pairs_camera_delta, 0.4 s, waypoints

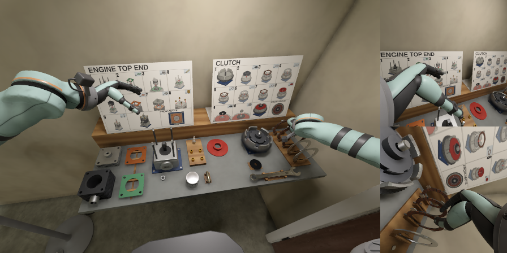R 481 25 678, 49 56 67, 3 -78 63, 7, tips 13 25 104, 13 54 105, 5 37 62. L -155 -78 428, 76 32 57, 18 73 -66, 81, tips 13 10 103, 18 -89 104, 3 -89 105. Base. Camera 1447, 1 -70 -71

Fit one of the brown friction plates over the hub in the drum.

R: position x=+4 y=+4 z=+5 rotation rx=+0.0 ry=+0.0 rz=-0.1 grip=+3 thumb thumb_x=+0 thumb_y=-2 thumb_z=+0 index index_x=+0 index_y=+2 index_z=+0 middle middle_x=+0 middle_y=+0 middle_z=+0 | L: position x=+0 y=+0 z=+0 rotation rx=+0.2 ry=+0.0 rz=+0.0 | base forward=+1 left=+0 turn_left=+0.0
